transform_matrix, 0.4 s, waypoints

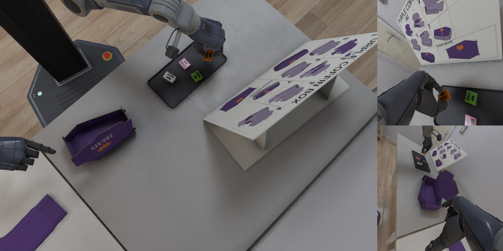R 414 -142 103, 5 8 -100, 51 85 9, 71, tips 15 -12 123, 15 105 124, 6 43 74, -10 40 66, -22 39 59. L 409 417 60, -5 5 -100, -65 -76 0, 10, tips 15 -29 124, 15 -64 125, 7 -45 63, -10 -42 56, -22 -41 51. Base. Camera 758 126 916, -22 14 -97, 54 84 0
right matrix: -0.858 0.511 0.046 0.414 0.513 0.855 0.078 -0.142 0.001 0.090 -0.996 0.103; gripper: 0.071; thumb: 0.015 -0.012 0.123; index: 0.015 0.105 0.124; middle: 0.006 0.043 0.074; ring: -0.010 0.040 0.066; little: -0.022 0.039 0.059
left matrix: 0.757 -0.651 -0.053 0.409 -0.650 -0.759 0.048 0.417 -0.071 -0.002 -0.997 0.060; gripper: 0.010; thumb: 0.015 -0.029 0.124; index: 0.015 -0.064 0.125; middle: 0.007 -0.045 0.063; ring: -0.010 -0.042 0.056; little: -0.022 -0.041 0.051
base: 0.000 0.000 0.000

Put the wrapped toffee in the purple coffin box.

right matrix: -0.858 0.511 0.046 0.414 0.513 0.855 0.078 -0.142 0.001 0.091 -0.996 0.102; index: 0.016 0.106 0.124; middle: 0.006 0.043 0.075; ring: -0.010 0.040 0.065
left matrix: 0.260 -0.966 -0.018 0.406 -0.963 -0.260 0.074 0.341 -0.076 -0.001 -0.997 0.072; gripper: 0.000; thumb: 0.016 -0.039 0.122; index: 0.016 -0.054 0.123; middle: 0.007 -0.045 0.062; little: -0.022 -0.042 0.050
